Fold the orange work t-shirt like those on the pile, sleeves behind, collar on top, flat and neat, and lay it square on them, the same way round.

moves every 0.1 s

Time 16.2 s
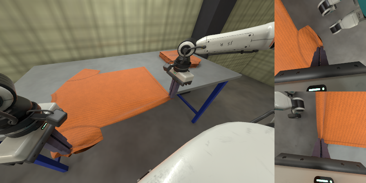C542 R548596342501600499470501595004e606508299 L437593273500600499510499400003e397490222 E469541

R500497501499500500500 L499490502
R500495501498500499500 L499484505499499500500
R500495501497500499500 L498480507498498499500
R500495502497500499500 L497479509498498499500
R500495502497500499500 L497479509499498499500e504495499
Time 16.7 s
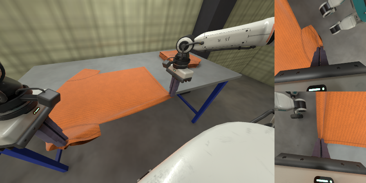C542 R548594342502600495470505595004e603506300 L436584277501600497513497401003e397489220 E469541

R499495502497500499500 L497480510499498500500
R499494503497499499500 L497480511499497500500
R499494502497500499500 L496481512498498500500
R499494502497500499500 L496482513498498500500
R499494504497500499500 L496483514498498499500
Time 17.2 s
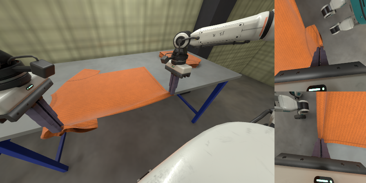C542 R548590344504599489470512595004e599504302 L434572284502600494517494402003e400487222 E469541

R499494504497500499500 L495483515499498499500
R499495504497500499500 L494484516499498500500
R499495504496500499500 L494485516498498500500
R499495505496500498500 L494487517498498500500
R498495505496500498500 L494488518499497500500e511501513
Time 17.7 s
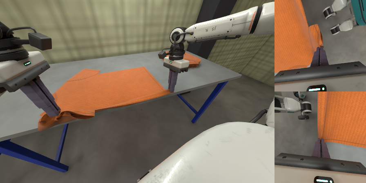C542 R547587346506598482470519594004e594502306 L431564293503600491521491403003e403488228 E469541

R498495505496500499500 L494488519499498500500e512502515
R498496506496500499500 L493488520498498500500e511504517
R498497506496500499500 L493491521498498500500
R498497506496500499500 L492494521499498500500
R498498507496500498500 L493496521499498500500
